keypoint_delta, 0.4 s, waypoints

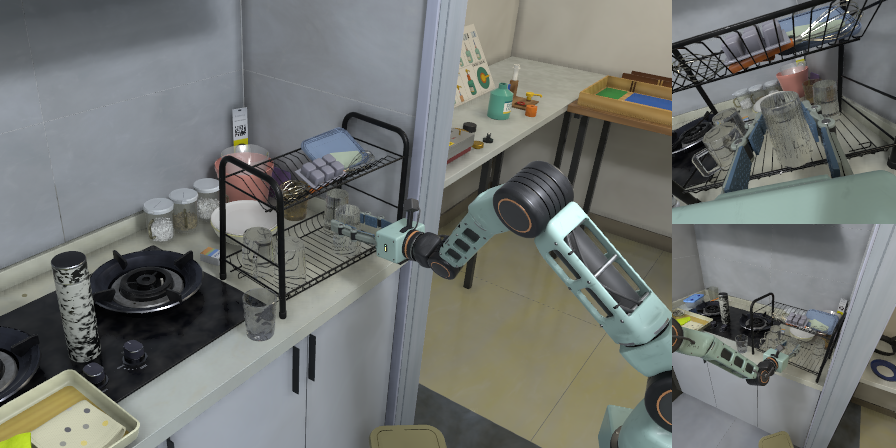R 59 719 1338, -70 12 70, 71 -1 71, 59. Base. Camera 860, 2 48 88, 100 -4 0

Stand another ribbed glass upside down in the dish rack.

R441516558507499508494499495 B500500500
